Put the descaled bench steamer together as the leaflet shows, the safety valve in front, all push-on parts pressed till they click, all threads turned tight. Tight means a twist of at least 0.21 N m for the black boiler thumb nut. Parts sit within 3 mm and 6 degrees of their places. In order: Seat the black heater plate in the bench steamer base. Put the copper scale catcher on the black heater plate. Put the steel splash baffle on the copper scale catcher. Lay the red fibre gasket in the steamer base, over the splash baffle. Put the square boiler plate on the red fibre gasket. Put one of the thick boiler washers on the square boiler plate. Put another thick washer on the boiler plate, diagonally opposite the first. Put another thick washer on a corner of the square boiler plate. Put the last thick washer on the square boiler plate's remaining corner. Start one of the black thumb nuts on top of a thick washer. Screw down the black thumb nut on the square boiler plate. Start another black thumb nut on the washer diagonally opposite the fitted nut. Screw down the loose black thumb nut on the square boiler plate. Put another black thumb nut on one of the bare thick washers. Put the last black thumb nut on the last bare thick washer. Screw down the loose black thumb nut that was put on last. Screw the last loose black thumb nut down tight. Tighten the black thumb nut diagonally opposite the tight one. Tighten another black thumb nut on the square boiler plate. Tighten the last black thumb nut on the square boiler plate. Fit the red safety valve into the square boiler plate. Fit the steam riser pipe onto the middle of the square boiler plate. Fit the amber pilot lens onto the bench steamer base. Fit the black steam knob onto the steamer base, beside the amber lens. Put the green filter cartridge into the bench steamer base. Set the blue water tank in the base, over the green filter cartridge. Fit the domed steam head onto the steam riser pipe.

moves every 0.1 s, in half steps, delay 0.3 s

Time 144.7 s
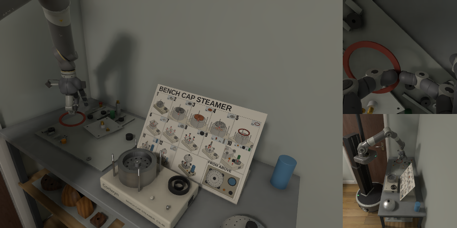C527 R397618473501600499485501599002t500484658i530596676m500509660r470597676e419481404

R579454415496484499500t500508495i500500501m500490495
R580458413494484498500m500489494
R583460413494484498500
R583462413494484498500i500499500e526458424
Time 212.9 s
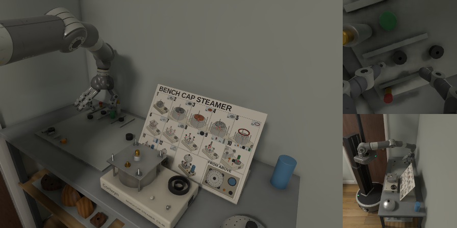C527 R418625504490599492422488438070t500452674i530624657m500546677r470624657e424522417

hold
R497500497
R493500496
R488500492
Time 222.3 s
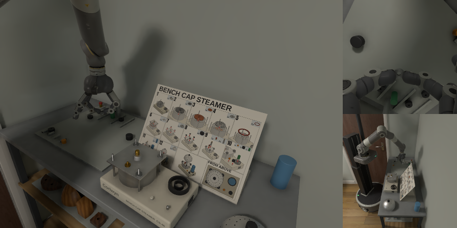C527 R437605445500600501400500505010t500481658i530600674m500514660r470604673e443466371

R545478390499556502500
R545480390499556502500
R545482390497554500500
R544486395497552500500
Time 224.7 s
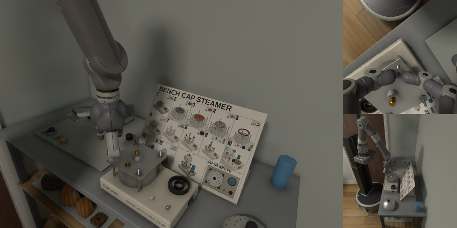C527 R464602377500600500469500595010t500481658i530600674m500514660r470604673e434447336

R500514500
R500512500
R500508500
hold
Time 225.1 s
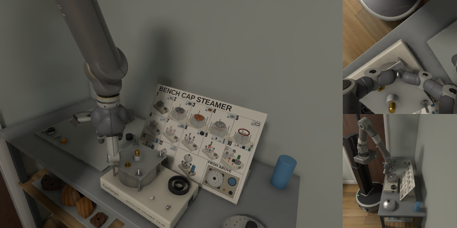C527 R464605377500600500469500595010t500481658i530600674m500514660r470604673e437449338

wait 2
Rt500502499m500498499r500504498
R500500500t500499500m500499500r500501500
Rt500498500m500502500
Rt500497500m500503500r500498501
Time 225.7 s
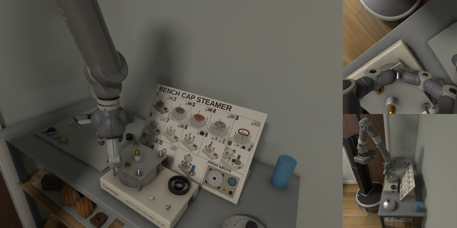C527 R464606377500600500469500595010t500481658i530600674m500514660r470604673e437450339

Rt500494500i500506497m500508500r500504497
Ri500514491r500508495
Rt500497499i500518489r500515489
Rt500499500i500515490r500512492
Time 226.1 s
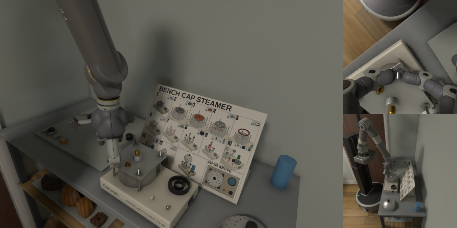C527 R464606377500600500469500595014t500479658i530600674m500516660r470603674e437450339

Ri500510492r500515488
Ri500505495
R500494500i500504496
R500482500i500503497r500504496
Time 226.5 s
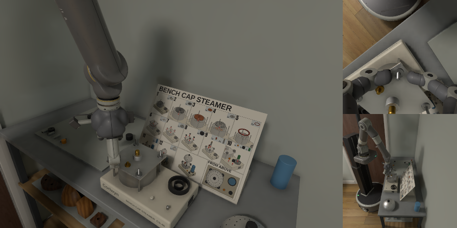C527 R464606377500600500469500595024t500475658i530620661m500522660r470613666e437450339

R497470500i500503497
R495460503
R488468511i500503497r500501499
R479492521i500503497
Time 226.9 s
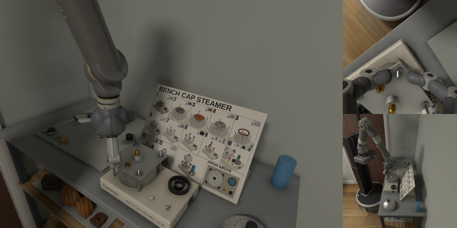C527 R464603377500600500469500595024t500475658i530619662m500522660r470623658e434448337

R476510524i500503497
R481516518i500504496
R489512509
Ri500506495
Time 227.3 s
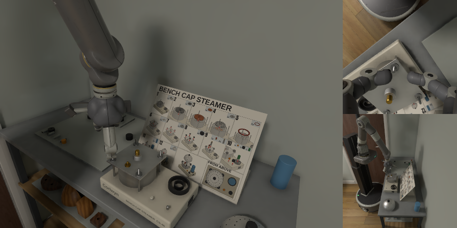C527 R461599380500600500469500595024t500475658i530616664m500522660r470624657e431446338

hold
R500500500
Ri500505496
Rt500498503i500503498m500503503r500499502
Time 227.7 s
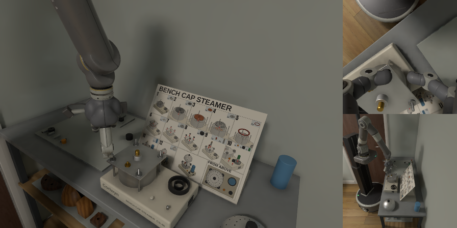C527 R459601382500600500469500595024t500475658i530616664m500522660r470624657e432447340

Rt500484514i500495504m500517514r500491508
Rt500462520i500482512m500542520r500479515
Rt500446515i500476514m500554514r500473517
Rt500449504i500482510m500547503r500475513
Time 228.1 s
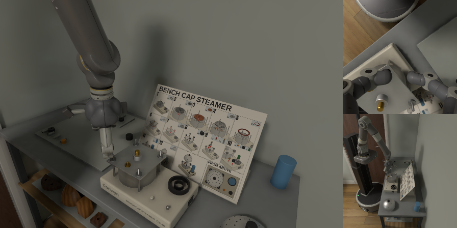C527 R459601382500600500469500595028t500473660i530620661m500524662r470624658e432447340

Rt500470499i500487506r500485507
Rt500484496m500512498
hold
hold
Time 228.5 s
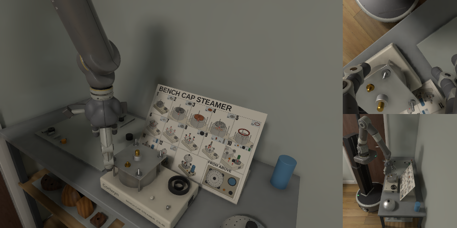C527 R459601382500600500469500595142t500417679i530597676m500583679r470594676e432447340

R499490502t500506499i500491500m500491500r500491500
R499482502t500511500i500487500m500488500r500487500
R498474506500496500500t500511500i500489500m500489500r500488500
R495470512500494500500t500509500i500490500m500490500r500489500
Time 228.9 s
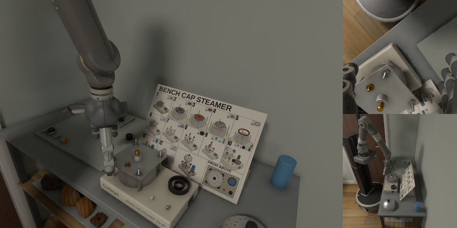C527 R459601382500600500469500595152t500409676i530590678m500590678r470590678e431446339

R491470519500490500500t500507500i500489500m500489500r500488500
R488472524500486500500t500506500i500490500m500490500r500488500
R482476532500482500500t500506499i500490499m500490499r500488500
R480478541500478500500t500507499i500489499m500489499r500488500e496498502
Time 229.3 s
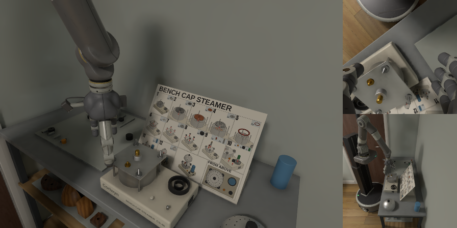C527 R458595384500600500465500594128t500422677i530574679m500574679r470573678e426444338

R477484548499474502500t500508499i500489500m500489500r500488500
R475490553500472500500t500509500i500487500m500487500r500488500
R470494559502470501500t500510500i500487500m500487500r500488500
R468496562502466501500t500510500i500488500m500488500r500488500
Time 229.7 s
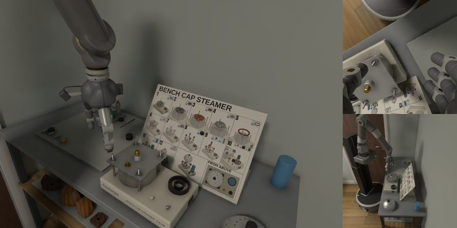C527 R454590392501600500452500588107t500430676i530561678m500560678r470558678e425443339

R468500565500464500500t500510500i500488500m500488500r500488500
R468504565500464500500t500510500i500488500m500488500r500488500
R466508566500464500500t500510500i500488500m500488500r500488500
R466510566502464501500t500512500i500489500m500490500r500495500
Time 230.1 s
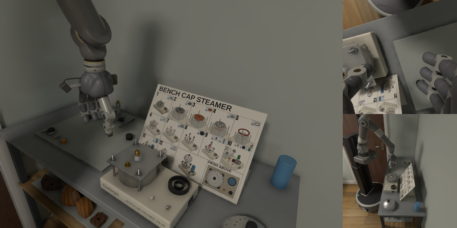C527 R448588405500600500432500573081t500440676i530546678m500545678r470543678e428445344

R468512568502464501500t500512500i500495500m500495500r500495500
R466512566500464500500t500512500i500497500m500497500
R466514566501464498500t500512500r500498500
R468516565501466498500t500503500i500498500m500498500r500498500
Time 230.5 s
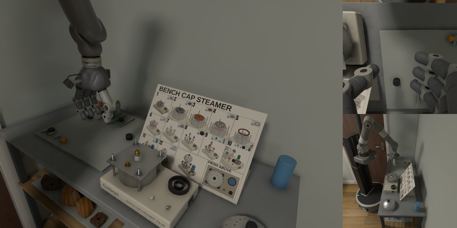C527 R441590420500600500414500551056t500453676i530532678m500532678r470532678e433450353

R468518565502466501500t500511497i500493498m500493498r500493498
R468518565502464501500t500503500i500499500m500499500r500499500
R468518565501464498500t500511497i500496499m500496499r500496499
R468520565501466498500t500501501i500503501m500503501r500504501
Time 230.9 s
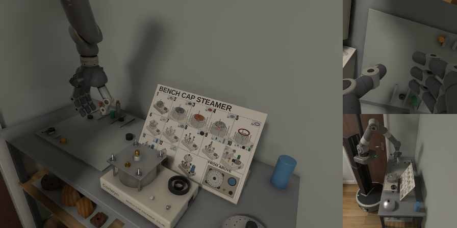C527 R433594434500600500404500526043t500463676i530529678m500529678r470529678e437457364

R468522565502466501500
R469524563502464501500
R468524565501464498500
R466524563501466498500
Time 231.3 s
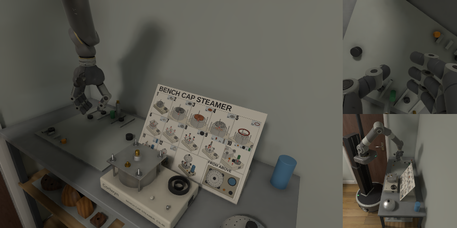C527 R426598449500600499400500499034t500470675i530527677m500527677r470527678e439466376

R468524562503468500500
R472526560503468500500
R473526556501470498500
R473526553500472500500
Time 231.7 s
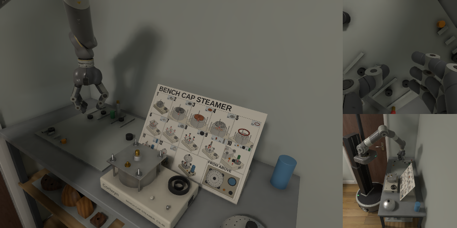C527 R419604463500600499404500473037t500468676i530529678m500529678r470529678e438476388

R476524546502474501500
R480522541503476500500
R483520535501480498500e492536528
R482522532501484498500
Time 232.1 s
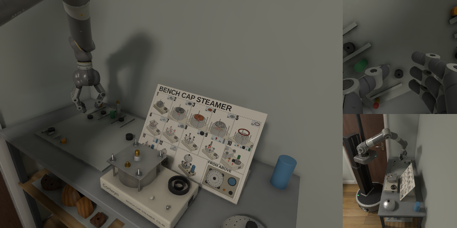C527 R413609475500600499412499452037t500468676i530529678m500529678r470529678e435485398

R485520527502486501500
R490518521502488501500
R494516513503492500500
R496514507501496498500
